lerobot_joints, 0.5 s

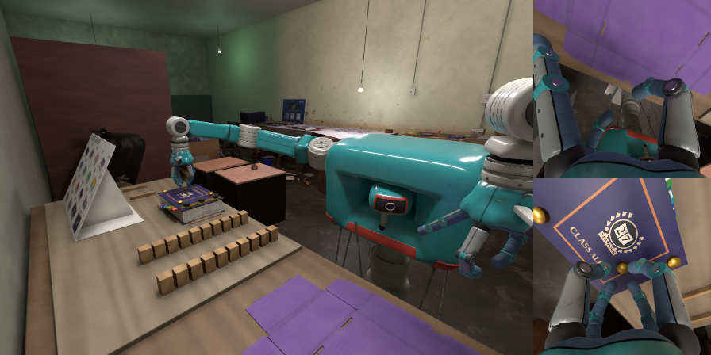R joints 70 88 -52 65 94 -102 69, 464 -609 99, -1 1 -100, 28 -96 -1, 27, tips 0 -21 123, 20 0 123, 0 20 123, -20 0 123. L joints 101 78 -65 113 -65 102 43, 397 281 180, 0 0 -100, 95 -30 0, 36, tips 0 25 111, 95 0 110, 0 -25 111, -96 0 109. Torso joints 328. Base. Camera 810 320 410, -60 -74 -30, -77 63 -1
{"right_j1.pos": 70.0, "right_j2.pos": 87.5, "right_j3.pos": -52.4, "right_j4.pos": 65.2, "right_j5.pos": 94.1, "right_j6.pos": -101.9, "right_j7.pos": 69.4, "right_grip.pos": 21, "right_thumb_x.pos": 0.0, "right_thumb_y.pos": -20.6, "right_thumb_z.pos": 123.2, "right_index_x.pos": 19.9, "right_index_y.pos": 0.0, "right_index_z.pos": 123.2, "right_middle_x.pos": 0.0, "right_middle_y.pos": 19.9, "right_middle_z.pos": 123.3, "right_ring_x.pos": -19.8, "right_ring_y.pos": 0.0, "right_ring_z.pos": 123.2, "left_j1.pos": 100.7, "left_j2.pos": 78.3, "left_j3.pos": -64.8, "left_j4.pos": 112.8, "left_j5.pos": -64.8, "left_j6.pos": 102.0, "left_j7.pos": 43.0, "left_grip.pos": 28, "left_thumb_x.pos": 0.0, "left_thumb_y.pos": 24.8, "left_thumb_z.pos": 111.4, "left_index_x.pos": 95.2, "left_index_y.pos": 0.0, "left_index_z.pos": 109.6, "left_middle_x.pos": 0.0, "left_middle_y.pos": -24.6, "left_middle_z.pos": 111.1, "left_ring_x.pos": -96.1, "left_ring_y.pos": 0.0, "left_ring_z.pos": 108.7, "t1.pos": 328.1, "forward.pos": 0.0, "left.pos": 0.0, "turn_left.pos": 0.0}

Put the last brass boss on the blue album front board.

{"right_j1.pos": 66.5, "right_j2.pos": 87.6, "right_j3.pos": -52.4, "right_j4.pos": 66.8, "right_j5.pos": 94.8, "right_j6.pos": -98.5, "right_j7.pos": 70.0, "right_grip.pos": 11, "right_thumb_x.pos": 0.0, "right_thumb_y.pos": -13.6, "right_thumb_z.pos": 123.3, "right_index_x.pos": 13.4, "right_index_y.pos": 0.0, "right_index_z.pos": 123.3, "right_middle_x.pos": 0.0, "right_middle_y.pos": 12.2, "right_middle_z.pos": 123.5, "right_ring_x.pos": -12.9, "right_ring_y.pos": 0.0, "right_ring_z.pos": 123.4, "left_j1.pos": 100.7, "left_j2.pos": 78.3, "left_j3.pos": -64.8, "left_j4.pos": 112.7, "left_j5.pos": -64.8, "left_j6.pos": 102.1, "left_j7.pos": 43.0, "left_grip.pos": 28, "left_thumb_x.pos": 0.0, "left_thumb_y.pos": 24.7, "left_thumb_z.pos": 111.4, "left_index_x.pos": 96.5, "left_index_y.pos": 0.0, "left_index_z.pos": 108.2, "left_middle_x.pos": 0.0, "left_middle_y.pos": -24.7, "left_middle_z.pos": 111.0, "left_ring_x.pos": -96.1, "left_ring_y.pos": 0.0, "left_ring_z.pos": 108.8, "t1.pos": 328.0, "forward.pos": 0.0, "left.pos": 0.0, "turn_left.pos": 0.0}
